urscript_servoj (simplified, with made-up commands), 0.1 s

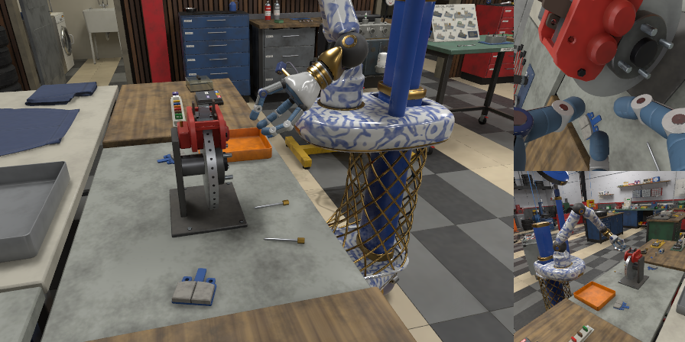R joints -30 30 43 115 -91 65 -51, 435 377 1027, 81 1 -59, -59 2 -81, 30, tips 0 -23 147, 20 12 147, -20 12 147. Torso joints 540. Base. Camera 631 1157 1318, -20 -87 -46, -97 23 -1
servoj([-0.5268, 0.5268, 0.7513, 2.0015, -1.5955, 1.1336, -0.8878])
rq_move(201)
set_thumb([0.000, -0.023, 0.147])
set_index([0.020, 0.012, 0.147])
set_middle([-0.020, 0.012, 0.147])
set_torso([0.540])
set_base([0.000, 0.000, 0.0000])

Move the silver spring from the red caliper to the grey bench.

servoj([-0.4393, 0.4445, 0.7510, 1.9765, -1.5484, 1.0658, -1.0121])
rq_move(202)
set_thumb([0.000, -0.022, 0.147])
